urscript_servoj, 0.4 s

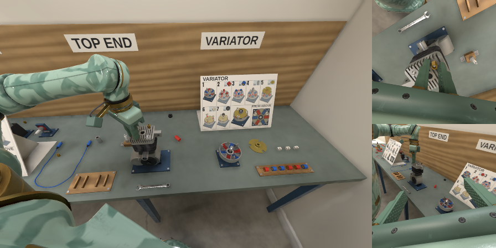R joints 10 38 29 130 -89 97 -87, 353 -235 352, 25 96 -12, 91 -19 36, 110. L joints 87 80 -72 135 134 -119 86, 336 324 223, 0 1 -100, 19 98 1, 17. Torso joints 324. Base. Camera 145 35 563, 65 30 -70, 43 -90 0
servoj([0.1781, 0.6589, 0.5102, 2.2775, -1.5506, 1.6863, -1.5167]) # right
rq_move(0) # right
servoj([1.5175, 1.3886, -1.2593, 2.3639, 2.3446, -2.0844, 1.4930]) # left
rq_move(215) # left
set_torso([0.324])
set_base([0.000, 0.000, 0.0000])

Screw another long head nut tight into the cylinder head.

servoj([1.4938, 1.3886, -1.2353, 2.3684, 2.3436, -2.0894, 1.2765]) # left
rq_move(255) # left
set_base([0.000, 0.000, -0.0001])
